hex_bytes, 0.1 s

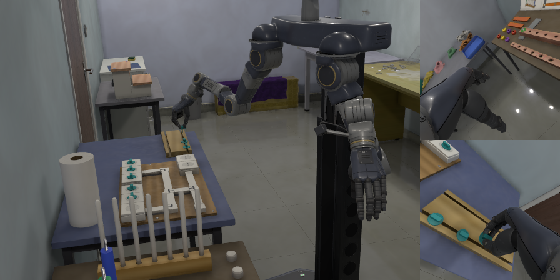R -174 674 2200, 0 100 0, -98 0 -18, 6, tips 15 36 124, 24 57 125, 6 57 125, -10 41 57, -21 41 51. L 341 555 1064, 0 100 -1, 9 0 100, 96, tips 15 12 123, 21 -106 124, 4 -106 125, -13 -107 122, -28 -104 102. Base. Camera 772, -2 33 95, 100 6 0

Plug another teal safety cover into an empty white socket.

9278107EF800800800FFF800800800800800800800800800800800800800800800800800800800800800000800800800800800800800800800800800800800800800800800800
